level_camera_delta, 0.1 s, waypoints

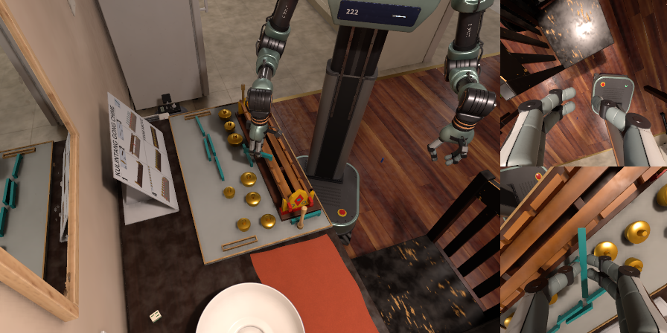R 29 922 828, -1 100 -3, -35 -4 -93, 5, tips 0 -11 145, 12 11 146, -12 11 146. L 629 833 716, 4 100 -1, -98 4 21, 23, tips 0 20 146, 12 -19 146, -12 -19 147. Base. Camera 1800, 0 77 63, 100 0 0

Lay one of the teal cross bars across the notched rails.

R548500520499446500495t500514493i500489496m500489495 L500501500500500500501t500500500i500500500m500500500 B500500500
